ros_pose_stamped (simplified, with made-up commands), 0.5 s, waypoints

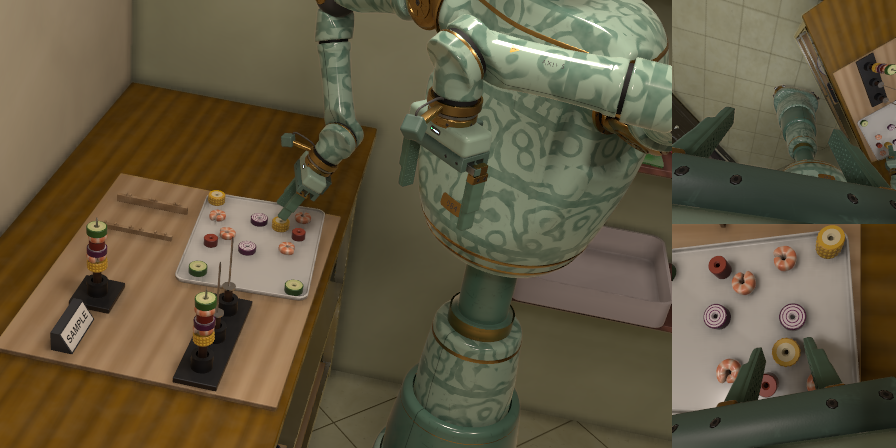R 138 -485 69, 43 -25 -87, -52 -85 -1, 45. L 410 211 560, 0 0 -100, 0 -100 0, 110. Base. Camera 1271 1033 1254, -54 -64 -54, -80 58 12
right_pose: {position: {x: 0.1376, y: -0.4848, z: 0.0693}, orientation: {x: 0.930, y: -0.263, z: 0.248, w: 0.067}}
right_gripper: {position: 0.0454}
left_pose: {position: {x: 0.4096, y: 0.2107, z: 0.5601}, orientation: {x: 1.000, y: 0.000, z: 0.000, w: 0.000}}
left_gripper: {position: 0.1100}
base: {forward: 0.0000, left: 0.0000, turn_left: 0.000}

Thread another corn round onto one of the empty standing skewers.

right_pose: {position: {x: 0.1383, y: -0.4842, z: 0.0364}, orientation: {x: 0.931, y: -0.262, z: 0.245, w: 0.069}}
left_pose: {position: {x: 0.4095, y: 0.2106, z: 0.5602}, orientation: {x: 1.000, y: 0.000, z: 0.000, w: 0.000}}
base: {forward: 0.0001, left: -0.0001, turn_left: 0.000}
